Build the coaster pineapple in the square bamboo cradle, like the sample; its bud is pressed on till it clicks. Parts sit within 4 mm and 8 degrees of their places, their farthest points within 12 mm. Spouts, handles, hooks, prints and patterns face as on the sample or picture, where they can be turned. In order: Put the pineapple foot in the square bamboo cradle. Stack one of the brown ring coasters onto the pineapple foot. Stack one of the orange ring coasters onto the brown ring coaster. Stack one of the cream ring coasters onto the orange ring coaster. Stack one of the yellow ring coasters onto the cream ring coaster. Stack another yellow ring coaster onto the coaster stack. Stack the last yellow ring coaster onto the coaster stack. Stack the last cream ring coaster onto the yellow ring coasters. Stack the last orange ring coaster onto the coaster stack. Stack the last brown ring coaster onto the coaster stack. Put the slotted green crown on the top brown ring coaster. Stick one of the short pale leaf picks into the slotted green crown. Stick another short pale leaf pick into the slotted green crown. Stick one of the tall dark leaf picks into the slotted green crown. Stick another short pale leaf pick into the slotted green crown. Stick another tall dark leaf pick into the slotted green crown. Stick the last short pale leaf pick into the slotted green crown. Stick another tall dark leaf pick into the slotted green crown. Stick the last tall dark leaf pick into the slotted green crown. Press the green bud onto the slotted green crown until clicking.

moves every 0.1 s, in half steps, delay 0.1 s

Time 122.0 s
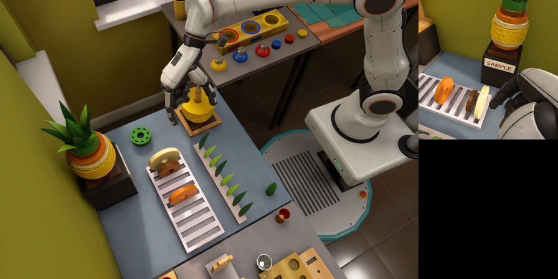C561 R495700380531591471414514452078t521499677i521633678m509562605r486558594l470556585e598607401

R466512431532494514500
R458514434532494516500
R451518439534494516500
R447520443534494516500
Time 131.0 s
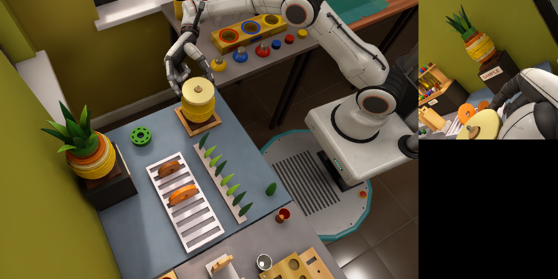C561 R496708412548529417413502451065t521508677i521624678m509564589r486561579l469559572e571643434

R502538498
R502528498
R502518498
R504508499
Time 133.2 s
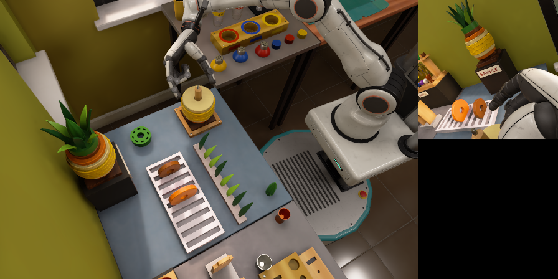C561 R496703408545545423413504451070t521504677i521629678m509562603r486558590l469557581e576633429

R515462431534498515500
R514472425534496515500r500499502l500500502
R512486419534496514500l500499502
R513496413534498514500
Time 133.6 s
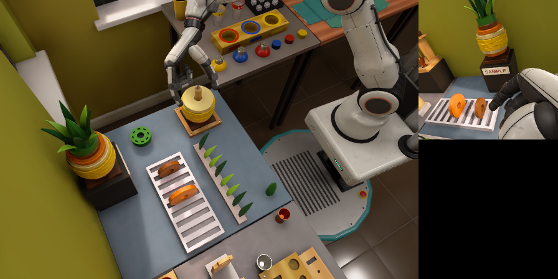C561 R499696392540570440413508451070t521504677i521629678m509561605r486557593l470556583e590613411

R514508407534498514500
R510516405534496514500
R505518402534496516500
R500518403534496516500
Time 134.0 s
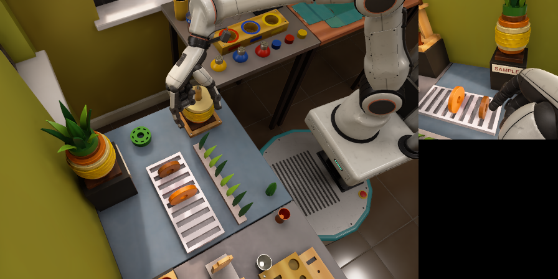C561 R500699373534586462414512451070t521504677i521629678m509561605r486557594l469555584e601605399

R496518405534496516500
R492518404534496514500
R486516403534496514500
R482514405532494516500
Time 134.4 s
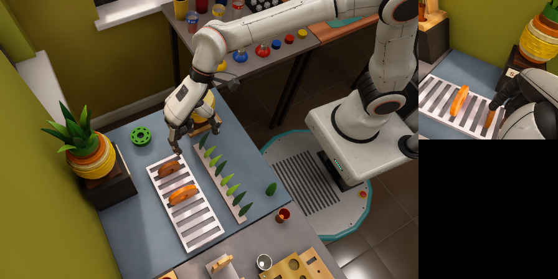C561 R499704356526595484414516452070t521504677i521629678m509561605r486557594l469555584e605603392

R478516404532494516500
R474516406532494516500
R473514414530494514500
R475512424527494513500
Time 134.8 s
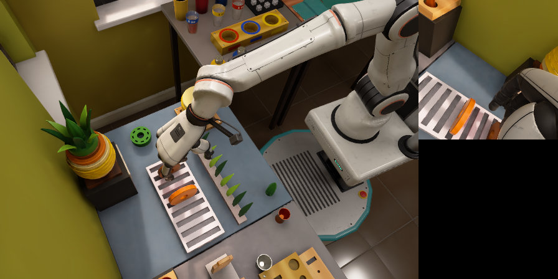C561 R493707337516598509414518452070t521504677i521629678m509561605r486557594l469555584e602605382

R483508447519496510500
R488504468513498508500
R493502489
hold
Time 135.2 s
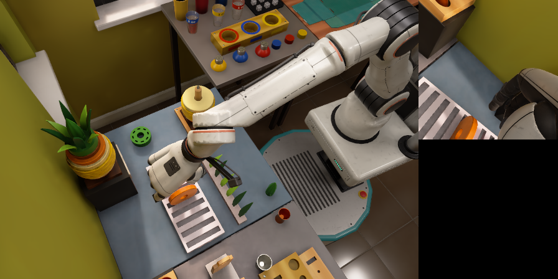C561 R487709325508596526414520453070t521504677i521629678m509561605r486557594l470555584e597610372

hold
R502498502
hold
hold
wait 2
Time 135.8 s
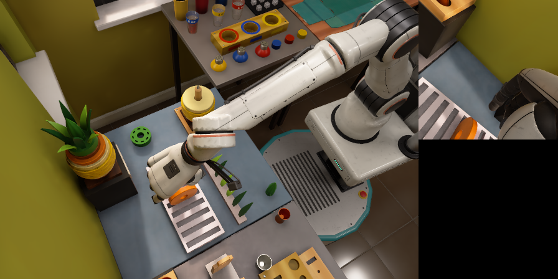C561 R487710325508596525414520453070t521504677i521629678m509561605r486557594l469555584e597610373

R499498506
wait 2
R502498502
hold
R502500502
R502508500504498501500
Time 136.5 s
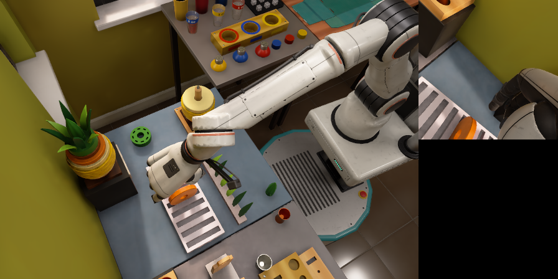C561 R487710325508596525414520453070t521504677i521629678m509561605r486557594l470555584e597610373

R504520501508498503500
R506540499511496507500
R508556499515496510500
R508560501513498508500
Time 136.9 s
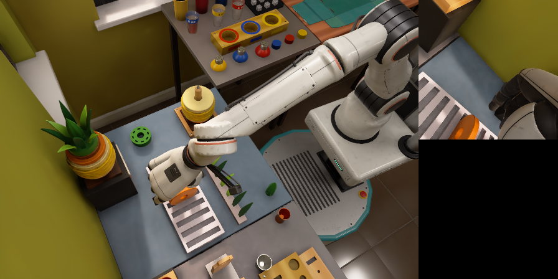C561 R488716325504595532414520452070t521504677i521629678m509561605r486557594l469555584e596611370

R504552501509498505500
R502540502
R504530502t500502500i500498500
R502518502t500508500i500493500
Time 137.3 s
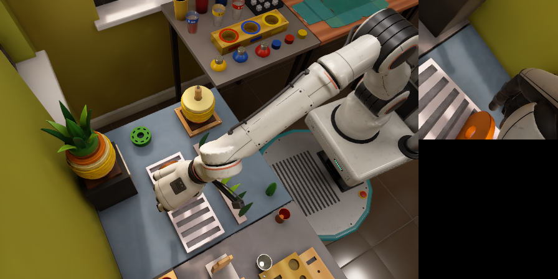C561 R488726326501593537414520453070t521504677i521629678m509561605r486557594l470555584e594613368

R500510500t500512500i500488500
Rt501503500i501497500
Rt501513500i501487500m500500498r500501497l501500498
Rt502527498i502474498m500500495r500500496l501501496
